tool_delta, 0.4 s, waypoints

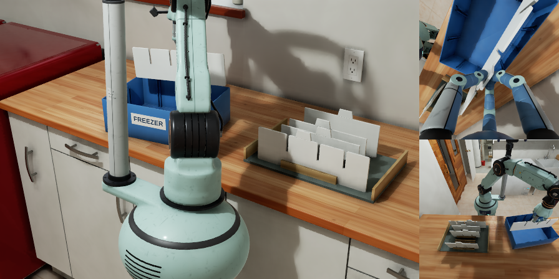R -103 599 1833, -3 100 -4, 43 5 90, 1, tips 0 -11 147, 5 5 145, -6 5 146. Base. Camera 882, -1 46 89, 100 2 0

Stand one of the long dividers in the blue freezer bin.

R509500503500500500506t500517490i483488487m518488486
